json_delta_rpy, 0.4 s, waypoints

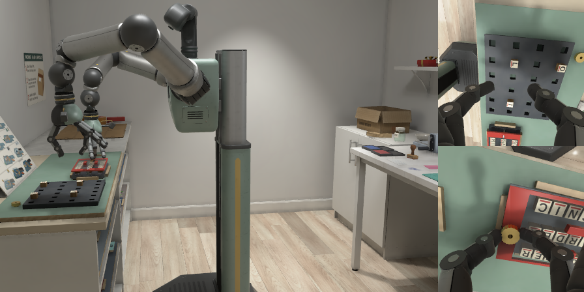R 450 -110 74, 0 0 -100, -29 96 -1, 19, tips 0 -20 144, 23 102 130, 0 16 146, -23 101 130. L 458 350 180, -6 1 -100, 100 1 -6, 43, tips 0 31 145, 23 -103 129, 0 -30 146, -23 -102 129. Base. Camera 216 1772 454, -15 -97 -19, -99 16 0

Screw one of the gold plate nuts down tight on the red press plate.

{"right": {"position": {"x": 0.0, "y": -1.0, "z": 0.4}, "rotation": {"roll": 0.1, "pitch": -0.2, "yaw": -50.1}, "grip": 0.03, "thumb": {"thumb_x": 0.0, "thumb_y": 12.9, "thumb_z": -5.3}, "index": {"index_x": 0.0, "index_y": -0.1, "index_z": 0.1}, "middle": {"middle_x": 0.0, "middle_y": -21.1, "middle_z": -9.2}, "ring": {"ring_x": 0.0, "ring_y": 0.3, "ring_z": -0.3}}, "left": {"position": {"x": 0.1, "y": -0.2, "z": 0.3}, "rotation": {"roll": 0.1, "pitch": 0.0, "yaw": 0.0}, "grip": 0.35, "thumb": {"thumb_x": 0.0, "thumb_y": -0.2, "thumb_z": -0.1}, "index": {"index_x": 0.0, "index_y": -0.2, "index_z": 0.1}, "middle": {"middle_x": 0.0, "middle_y": -0.2, "middle_z": 0.0}, "ring": {"ring_x": 0.0, "ring_y": -0.1, "ring_z": -0.1}}, "base": {"forward": 0.0, "left": -0.1, "turn_left": 0.0}}
